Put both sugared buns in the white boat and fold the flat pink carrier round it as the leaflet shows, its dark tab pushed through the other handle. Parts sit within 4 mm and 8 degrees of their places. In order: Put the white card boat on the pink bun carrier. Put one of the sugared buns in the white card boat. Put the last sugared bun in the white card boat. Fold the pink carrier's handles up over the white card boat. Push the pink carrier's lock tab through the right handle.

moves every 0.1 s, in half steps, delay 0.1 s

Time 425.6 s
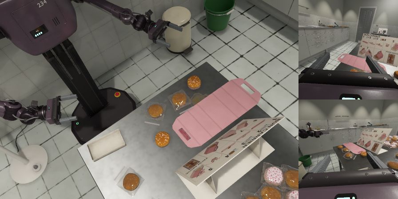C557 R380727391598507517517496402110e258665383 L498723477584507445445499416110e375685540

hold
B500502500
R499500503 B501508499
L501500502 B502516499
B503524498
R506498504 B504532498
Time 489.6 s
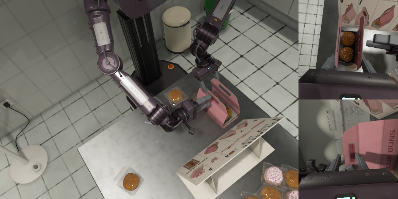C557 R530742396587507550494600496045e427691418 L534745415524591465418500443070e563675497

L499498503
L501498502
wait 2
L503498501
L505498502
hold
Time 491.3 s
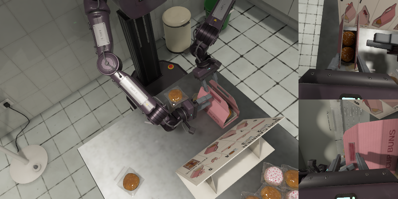C557 R530742397587507549494600496045e427691419 L534749415524591466418500443040e563676498

R501498506 L501510502
L499510503
L499510503
R498498505 L499510503
L499514503
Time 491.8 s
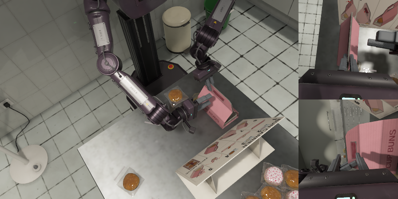C557 R530742397587507549494600496045e426691419 L534751415524591465418500443007e563677498

L499516503500500500500
L502516504
L502516504
L502512504
R500496504 L500510504
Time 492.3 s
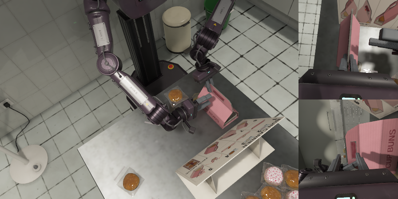C557 R530742397587507549494600496045e427691419 L534754415524591465418500443007e562678498

L500512504500500500495
L502512504
L502510504
hold
L503510505
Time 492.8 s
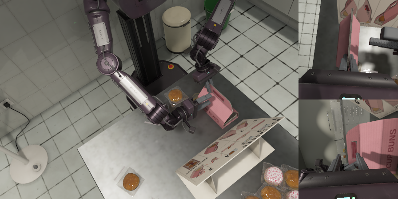C557 R530742397587507549494600496045e427691419 L534755415524590464418499443006e562679499

hold
hold
hold
hold
R502498504
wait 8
L502512504
L503514505
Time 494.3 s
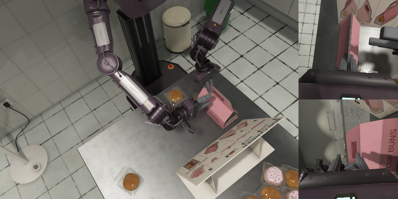C557 R530742397587507549494600496045e427691419 L534755415524590464418499443006e562679499

L503516505
R501500502 L503518505
L503520505
hold
hold
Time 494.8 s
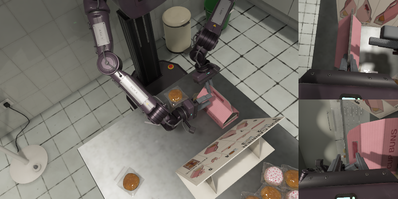C557 R530743397587507549494600496045e427691419 L534757415524590464418499443004e562679499

hold
hold
hold
L503502505
L505500506
L503498507
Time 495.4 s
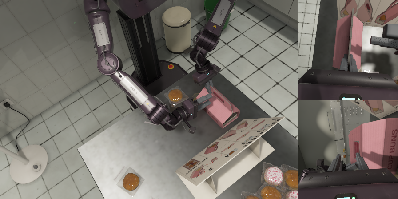C557 R531743397587507549494600496045e427691419 L535757415524590464418500443004e562679499

L503496505
hold
hold
hold
R510504522503500496500
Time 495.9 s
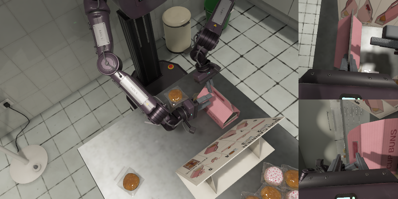C557 R531743397587507549494600496045e427691419 L535756415524590465418500443003e563679499

R524510540505500493500
R533510542505500491500
R534506530503500492500
R530504525
R525500519
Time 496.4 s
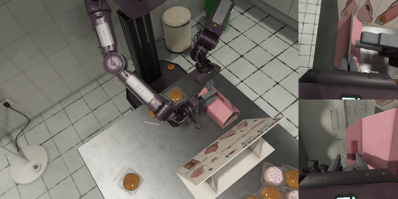C557 R539745406587500549500600500045e433696423 L535756415524590464418500443003e563679499

R519498517
R518498514
R517498516502500499500
R517498516503500496500
R517496516504500494500
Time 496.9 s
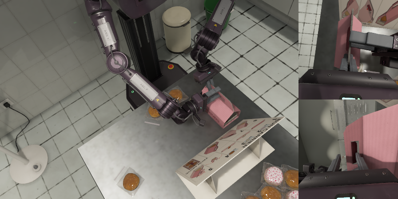C557 R542746408587499549500600500045e435696424 L536756415525590465418500442003e563679499

R515492517504500494500
R511488514505500493500
R508484512506500490500
R505480511506498490500
R503478510505498491500
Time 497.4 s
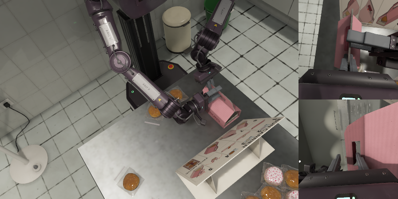C557 R544744409587493549506600504046e438697426 L536756415525590465418500442003e563679499

R502478508504500494500
R502480508
R502482508
R502486508
R501496506501498497500
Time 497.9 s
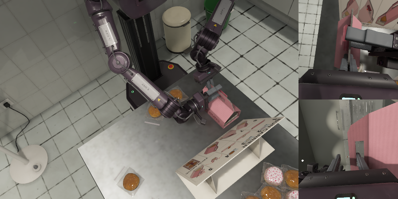C557 R544742409587491548507600505046e436698425 L535756415525590465418500443003e563679499

R498502505500498500500
R490506498497500504500
R477508489496500506500
R466504481495500507500
R461498479495500507500
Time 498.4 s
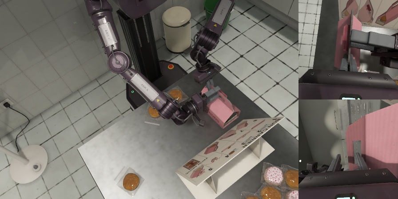C557 R540744406587496549503600502045e434696424 L535756415525590465418500443003e562679499

R457494476494500510500
R463490478494500510500
R476490487496500506500
hold
hold
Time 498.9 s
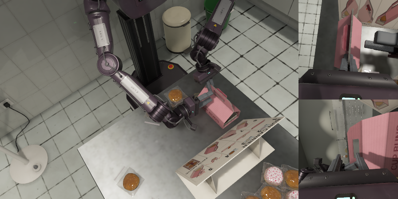C557 R532743401587504549497600498045e426694420 L535756415525590465418500443003e563679499

hold
L497500504
hold
L499498503
L499496503501500502526
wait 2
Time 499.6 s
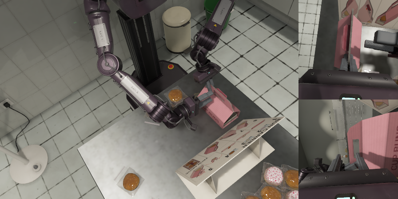C557 R532743401587503549497600498045e426694420 L535756415524590465418500443003e563679499

hold
hold
hold
R497498504500500500503 L500496504
R493494499 L498490505
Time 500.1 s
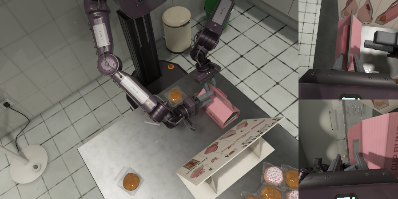C557 R532743401587503549497600498045e426694420 L535756415524591465418500443029e563679499

R484490494498500501517 L498480505500500500517
R470482483495500504500 L497462512
R459474475494500510519 L498444519500500500533e512466497
R459466475486500518500 L511432528e525438501
R461464479482500527509 L528428535500500500535e537418513
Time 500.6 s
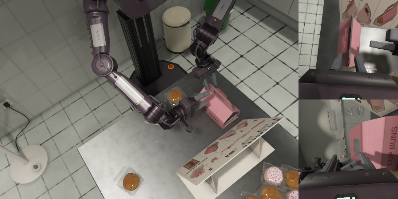C557 R526739396587510549491599494070e416689417 L535746418524591465418499443050e566671499

R466462481481500529500 L541432540e541412525
R473464484484500526500 L546438540502500499508e536414529
R480476492487498519500 L535456532e522436523
R488486494492498511500 L520474519e513466514
R495492498495500504500 Le506488504
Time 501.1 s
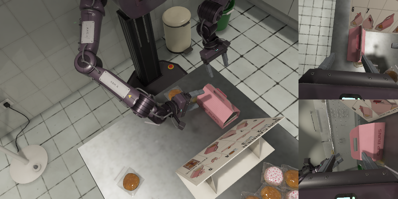C557 R518731392581536545470593479079e408679413 L544730427524591465418500443080e574652506

Re506502499 L504496503
hold
hold
L499498503
hold
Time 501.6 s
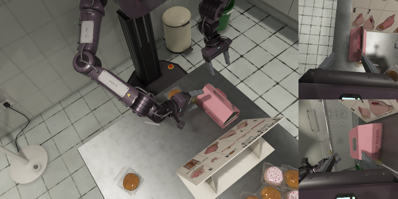C557 R518730391581537545469593478079e407680413 L545730427524591465418500443080e574652506

hold
L499500503
hold
hold
hold
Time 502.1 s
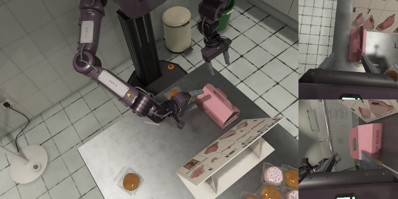C557 R518730391581537545469593478079e407680413 L545730427524591466418500443080e574652506

hold
hold
hold
hold
hold
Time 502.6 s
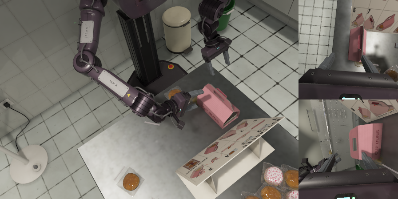C557 R518730391581537545469593478079e407680413 L545730427524591466418500443080e574652506

done
